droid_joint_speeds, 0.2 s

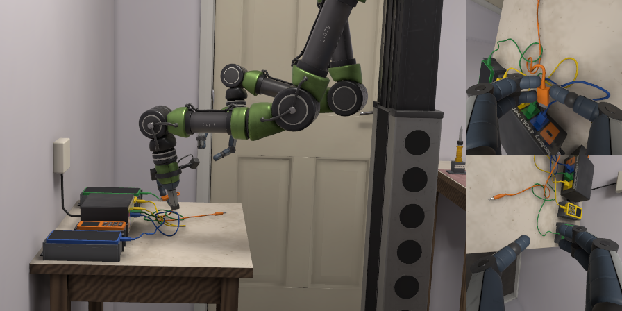R joints 22 -19 123 9 -110 -43, 385 -240 993, 54 39 -74, 74 19 64, 40, tips 0 -29 145, 12 28 147, -12 28 147. L joints -16 12 76 4 -100 -60, 490 7 901, -2 -63 -77, -33 74 -59, 11, tips 0 15 129, 12 -12 130, -12 -15 131. Torso joints 788. Base. Camera 393 1846 1347, -4 -98 -17, -100 3 3

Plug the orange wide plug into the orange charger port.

[-0.34, 0.09, 0.22, -1.17, 0.15, -0.55, 0.68, 0.000, 0.000, 0.000, 0.000, 0.000, 0.000, 0.000, 0.000, 0.000, 0.04, 0.16, -0.26, -0.55, 0.54, -0.76, 1.00, 0.000, 0.000, 0.000, 0.000, 0.000, 0.000, 0.000, 0.000, 0.000, 0.000, 0.000, 0.000, 0.00]
